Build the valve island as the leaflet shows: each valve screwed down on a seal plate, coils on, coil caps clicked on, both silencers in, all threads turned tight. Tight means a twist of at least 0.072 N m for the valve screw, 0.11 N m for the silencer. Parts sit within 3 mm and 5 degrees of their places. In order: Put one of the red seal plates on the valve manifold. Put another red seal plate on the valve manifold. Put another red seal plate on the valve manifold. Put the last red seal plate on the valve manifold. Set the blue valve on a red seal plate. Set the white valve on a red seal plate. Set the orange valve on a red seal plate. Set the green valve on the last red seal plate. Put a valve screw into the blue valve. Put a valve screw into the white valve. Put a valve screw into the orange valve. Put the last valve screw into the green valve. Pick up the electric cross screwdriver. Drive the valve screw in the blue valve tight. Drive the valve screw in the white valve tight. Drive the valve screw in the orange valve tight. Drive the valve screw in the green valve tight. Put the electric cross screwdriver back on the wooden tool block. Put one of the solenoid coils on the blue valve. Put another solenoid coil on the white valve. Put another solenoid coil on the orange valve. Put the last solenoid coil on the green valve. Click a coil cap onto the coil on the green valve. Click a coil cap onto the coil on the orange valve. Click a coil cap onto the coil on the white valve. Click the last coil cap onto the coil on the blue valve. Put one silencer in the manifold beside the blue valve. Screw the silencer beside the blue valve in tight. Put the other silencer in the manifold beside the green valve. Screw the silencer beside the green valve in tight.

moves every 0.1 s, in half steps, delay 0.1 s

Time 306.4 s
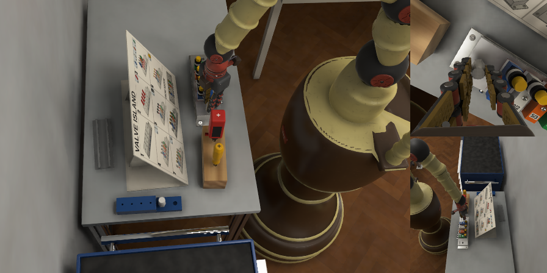C563 R530799432500600500453500588020e575636424

R502496499498610501500
R502496499500610500500
R502496499500610500500
R502496499498610501500
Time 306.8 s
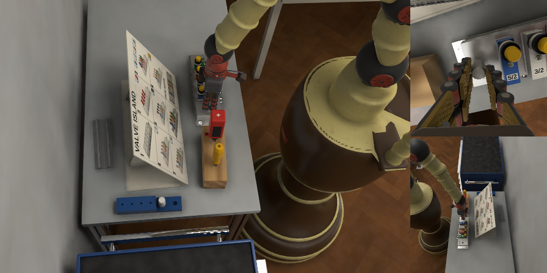C563 R530799432500600500532500595020e575635424

R500496500498610501500
R500496500498602501510
R500496500498566501507
R500496500498526501500
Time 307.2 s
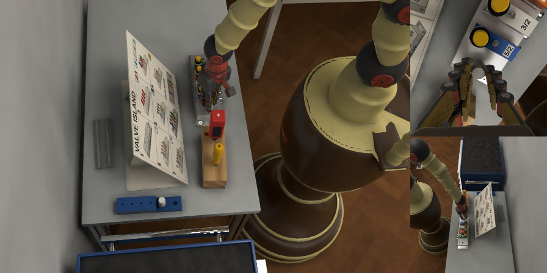C563 R530799432500600500585500553020e575635424

hold
hold
hold
hold
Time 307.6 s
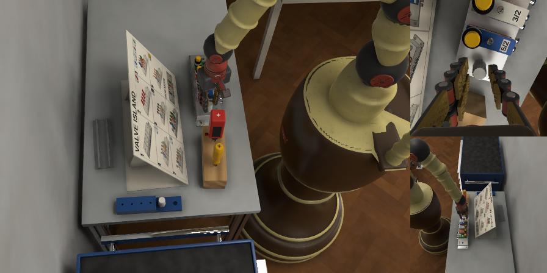C563 R530799432499600500590501543027e575635424

hold
hold
R502498499500456500500
R502498499500410500500
R503498500501392502500
